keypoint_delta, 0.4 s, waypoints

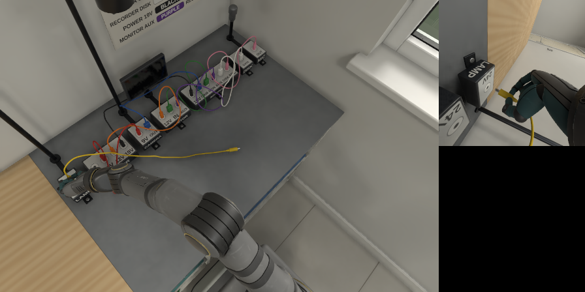R -393 767 269, -60 51 61, -73 -4 -68, 1, tips 15 29 91, 15 47 93, 5 38 52. Base. Camera 1655, 4 90 44, 100 -5 0

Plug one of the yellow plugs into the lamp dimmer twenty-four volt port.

R500502501496500497503501503t501511494i502488492m500500499 B500500500
